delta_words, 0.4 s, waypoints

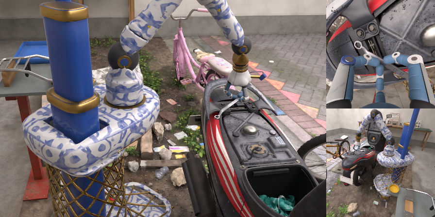R 335 621 1209, 12 98 15, -65 19 -73, 10, tips 0 -11 129, 15 7 132, -11 4 132. Base. Camera 705, 1 49 87, 100 -3 0

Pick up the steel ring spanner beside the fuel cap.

R right 8 down 2 away 21 cw 8 close 4t500498502i496499498m504500497 B500500500
